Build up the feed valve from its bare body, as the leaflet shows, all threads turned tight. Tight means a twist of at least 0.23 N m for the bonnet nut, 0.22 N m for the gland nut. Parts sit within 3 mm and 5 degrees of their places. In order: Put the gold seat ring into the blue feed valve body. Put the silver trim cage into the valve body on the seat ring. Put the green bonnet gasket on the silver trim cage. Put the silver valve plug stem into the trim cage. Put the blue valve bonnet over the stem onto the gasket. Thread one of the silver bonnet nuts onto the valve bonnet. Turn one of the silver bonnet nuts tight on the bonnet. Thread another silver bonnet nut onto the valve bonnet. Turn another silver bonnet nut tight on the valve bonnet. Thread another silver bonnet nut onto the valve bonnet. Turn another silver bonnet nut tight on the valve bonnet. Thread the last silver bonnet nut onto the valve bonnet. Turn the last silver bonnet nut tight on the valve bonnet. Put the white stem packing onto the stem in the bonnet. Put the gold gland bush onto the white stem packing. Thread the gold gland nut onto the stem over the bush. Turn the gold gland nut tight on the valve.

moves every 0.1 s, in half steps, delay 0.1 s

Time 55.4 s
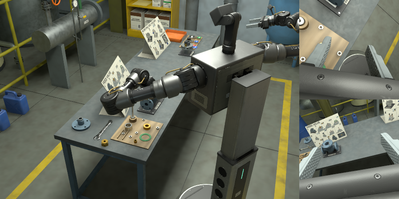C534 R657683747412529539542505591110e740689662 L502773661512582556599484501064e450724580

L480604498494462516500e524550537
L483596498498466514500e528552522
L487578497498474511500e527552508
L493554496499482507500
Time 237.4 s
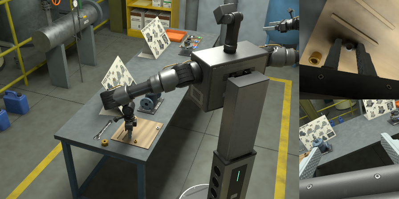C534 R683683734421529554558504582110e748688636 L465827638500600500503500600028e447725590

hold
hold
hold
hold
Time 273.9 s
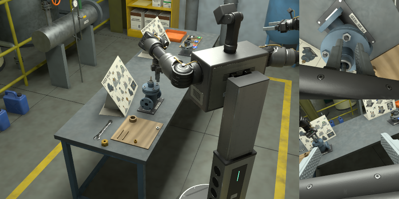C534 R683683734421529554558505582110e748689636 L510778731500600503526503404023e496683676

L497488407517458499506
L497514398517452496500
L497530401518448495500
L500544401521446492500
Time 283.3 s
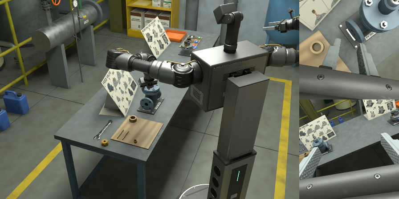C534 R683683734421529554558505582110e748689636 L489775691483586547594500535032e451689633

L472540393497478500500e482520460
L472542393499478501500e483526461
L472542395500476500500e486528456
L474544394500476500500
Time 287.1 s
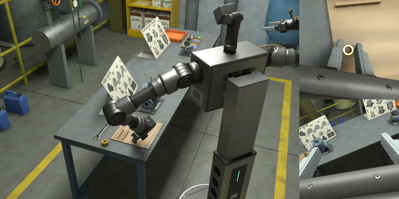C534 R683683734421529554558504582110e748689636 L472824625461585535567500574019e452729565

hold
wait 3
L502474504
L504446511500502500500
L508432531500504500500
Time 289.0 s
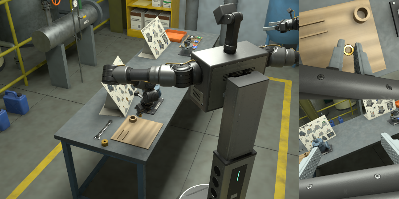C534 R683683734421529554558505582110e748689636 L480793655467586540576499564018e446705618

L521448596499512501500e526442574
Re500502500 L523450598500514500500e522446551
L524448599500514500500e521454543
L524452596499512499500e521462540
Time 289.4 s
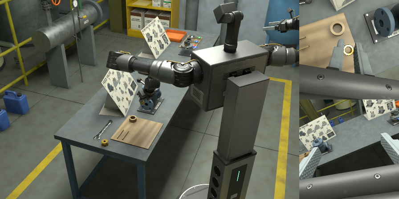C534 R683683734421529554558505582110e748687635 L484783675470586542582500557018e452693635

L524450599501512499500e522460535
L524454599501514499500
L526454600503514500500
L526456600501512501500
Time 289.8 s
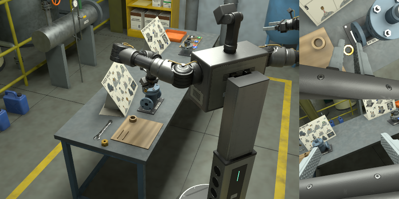C534 R683683734421529554558505582110e748688635 L489772696475586545587500549018e457685643

L525458602501510501500
L524462599500510500500
L524464599501510499500
L521472585503508500500
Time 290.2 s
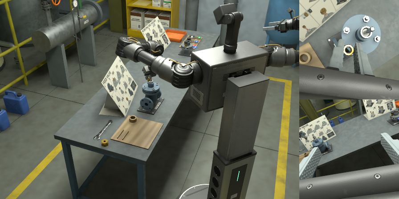C534 R683683734421529554558504582110e748688635 L495764718478586546591500542018e464681651

L514482563
L510490543
L506498527500502500500
L502504513e507498507
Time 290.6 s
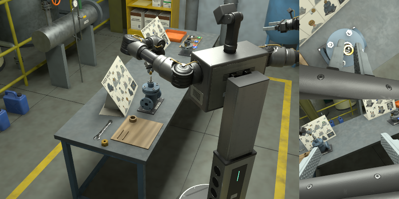C534 R683683734421529554558505582110e748688635 L498761730479585548592500540018e470679658

Le503498503
hold
hold
hold
L501514499
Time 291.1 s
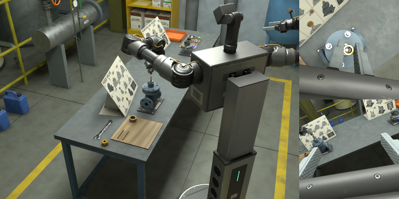C534 R683683734421529554558504582110e748688635 L498761731480585548592500539018e471679659

L501528499
L500532497
L499530499
L499542499
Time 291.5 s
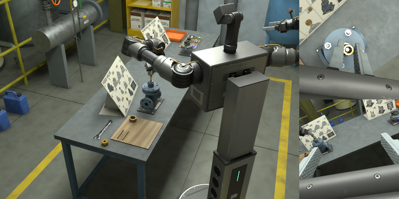C534 R683683734421529554558505582110e748688635 L498766731480585548592500539018e471682659

L500550500
L501544499
L500528500
L500512500
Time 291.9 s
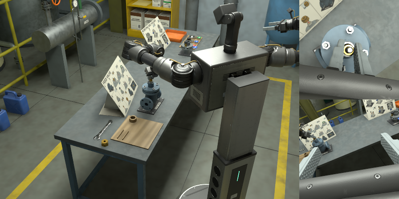C534 R683683734421529554558505582110e748688635 L498775731479585548592500539018e471689660

hold
hold
L501500499500500500510
hold
hold
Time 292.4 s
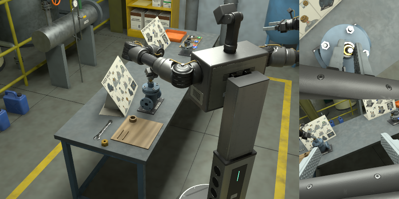C534 R683683734421529554558505582110e748688635 L498776731479585548592500539018e471690660

L499500499
hold
hold
hold
L500474500
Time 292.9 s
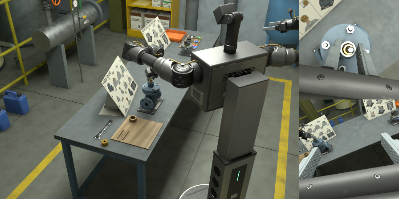C534 R683683734421529554558504582110e748688635 L498776731480585548592500539028e471690660

L499448499e498458496
L489442485500496497500
L478454465498490493503
L458476439498482487500
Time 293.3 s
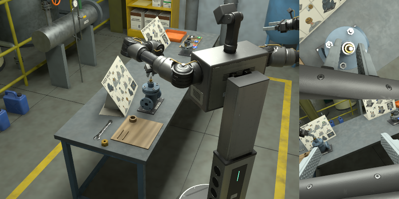C534 R683683734421529554558505582110e748688635 L497767729480586547591499541028e470684659

L441498419499476483508
L435516408497470482500
L439520409496468480505
L444522413496468480500e451510425
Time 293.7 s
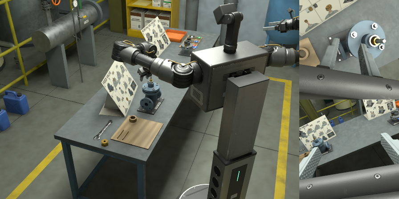C534 R683682734421529554557504582110e748688635 L485767712482589543581489557041e458683645

L448524420495468482505
L450524424495466482500
L449526425495466482504
L450526427495468482500
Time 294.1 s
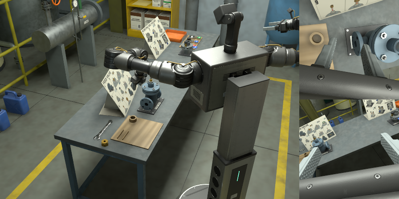C534 R683683734421529554557505582110e748688635 L474772695485592536563481575050e449686628

L450528427493466483504
L455526431493466486500
L455528431493466486500
L456528432493466486500
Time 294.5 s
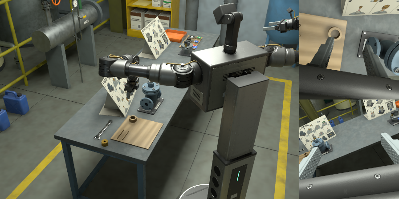C534 R683682734421529554557504582110e748688635 L464778680488595529540478589054e444690613

L456528432493466486504e489506440
L455530433493464486500
L455530433492464488500
L456532432492464488500
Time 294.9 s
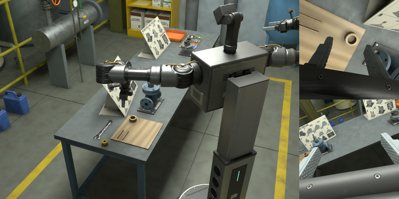C534 R683683734421529554558504582110e748688635 L455784665491597522514480597058e441692600

L455534431492464491500
L455534431492466491500
L455536431492464491500
L453540429492464491500
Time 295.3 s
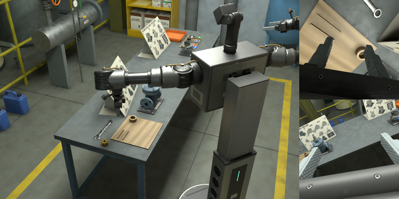C534 R683683734421529554558505582110e748688635 L445791651494599514487485598058e441695588

L453544426491464492500
L450548424491464492500
L449552425491466495500
L450560427491468495500e502512489
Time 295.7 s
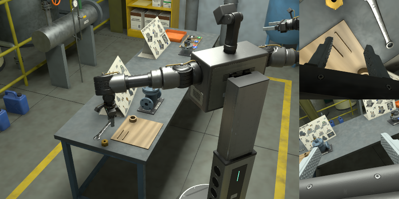C534 R683683734421529554558505582110e748688635 L435801635498600507460493592058e442698580

L456564432491470495500e501514501
L469558451494476498500
L481546470496484499500
L491532486497492500500
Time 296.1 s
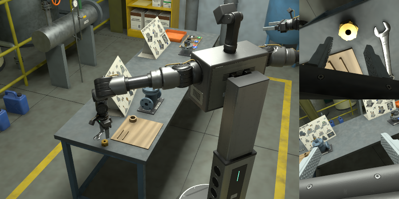C534 R683682734421529554558504582110e748688635 L427814623500600501443499582058e442701579

L497520495499496501500
L500508500500498500500
L500502500
hold
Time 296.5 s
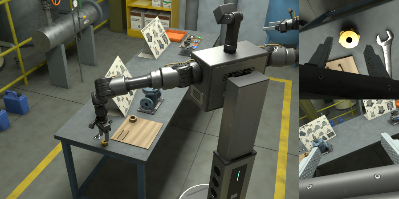C534 R683683734421529554558505582110e748688635 L426817622500600500441500580058e442703581

hold
L500516500
L500534500
L500544500
L500544500
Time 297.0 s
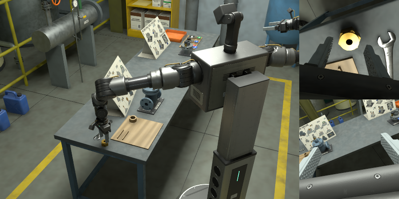C534 R683683734421529554558504582110e748688635 L426821621500600500441500581058e442705583

L500534500
L500520500
L500510500
L500502500
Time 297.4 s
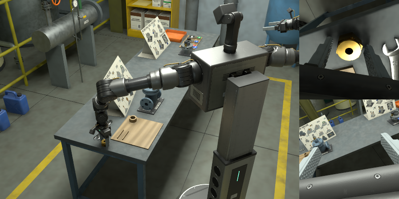C534 R683683734421529554558504582110e748688635 L426828622500600500441500581058e443710587

hold
hold
L499500499500498500460
L500500500500498500460
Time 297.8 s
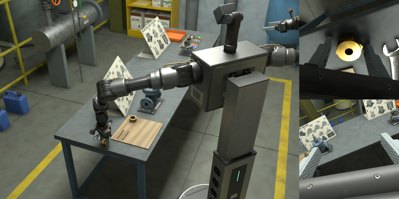C534 R683683734421529554558504582110e748688635 L426828622500600500441500581058e443710587

L500500500500500500460
L500500500500500500460
L500500500499500501460
L500500500499500501490
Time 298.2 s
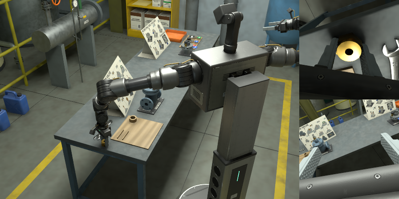C534 R683683734421529554558504582110e748688635 L426828622500600500440500580040e443710587

L500500500500500500490
L500500500500500500490
hold
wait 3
L503474503500498500500
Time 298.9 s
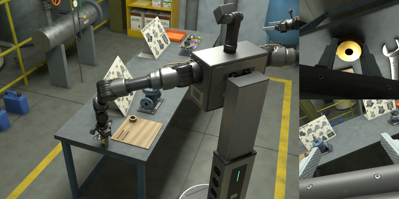C534 R683683734421529554558504582110e748688635 L426828622500600500440500580040e443710587

L509446511500494500500
L520428531501490499500
L536422550500484500500
L544422565500480500500e494468519
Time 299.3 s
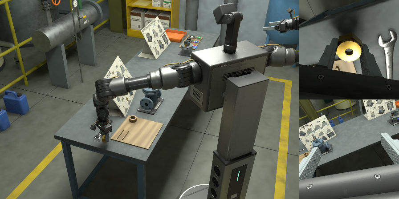C534 R683682734421529554558504582110e748688635 L428819624500600500437500578040e442705584

L547430574500478500500
L550436576499478499500
L553440579499476499500
L553442579500474500500
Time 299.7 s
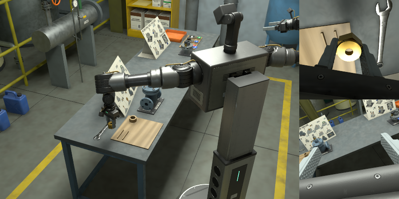C534 R683683734421529554558505582110e748688635 L438804639499600500426499567040e441700589

L555444580500474500500
L555446580500474500500
L557448583500472500500e509480580
L557450583500470500500e513476581
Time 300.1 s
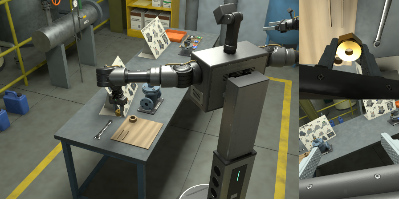C534 R683682734421529554558504582110e748688635 L449792656499600500414499552040e442697602

L556452582500470497500e516470584
Re500500500 L556452582500472497500e525462586
L556452582500472500500e532456590
L557456583500472500500e538450590
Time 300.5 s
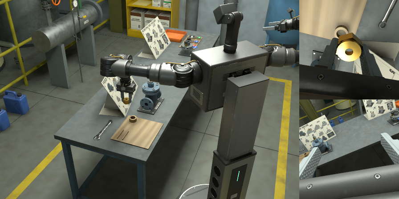C534 R683683734421529554558504582110e748688635 L461782673500600500405500532040e445690620

L558456586500470500500e545452591
L558456586500472500500e548458582
L558458586500472500500e556460584
L559460584500474500500e560466580
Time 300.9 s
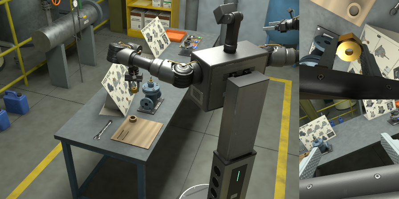C534 R683683734421529554558504582110e748688635 L473773691500600500401500511040e454681638

L556462584501476501500e561474573
L558466586501476501500e568484574
L559466587501478499500e578476575
L560472586501480499500e582478570
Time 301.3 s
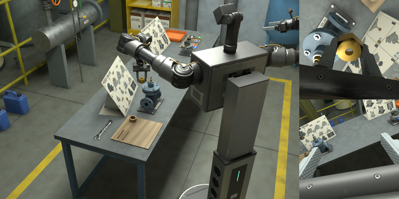C534 R683683734421529554558504582110e748689636 L485765709500600500400500493040e468675655

L556480582501482501500
L544490565501486501500
L530502545500492500500
L516510525500496500500
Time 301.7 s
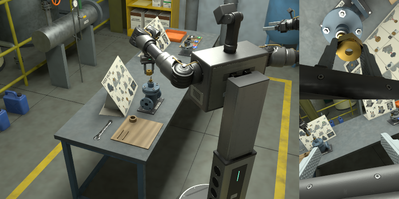C534 R683683734421529554558505582110e748688636 L497761726500600500402500480040e485673669

L506512511
L500506503503498500500
hold
hold
